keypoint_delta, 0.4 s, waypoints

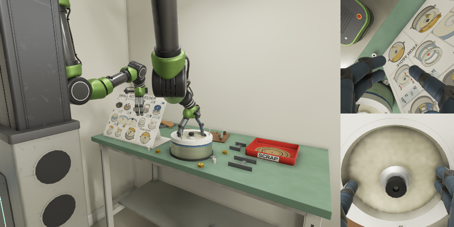R 103 313 984, -1 100 -1, -92 -1 -40, 115, tips 0 -69 147, 12 64 149, -12 64 149. L -164 216 1092, 0 100 0, 3 0 100, 34, tips 0 26 145, 12 -25 147, -12 -25 147. Base. Camera 409, 0 20 98, 100 1 0

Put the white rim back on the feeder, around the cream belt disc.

R499501500498499497507502502t500509499i500495498m500495498 L501500500499500495499500504t500500500i500500500m500499500 B500500500
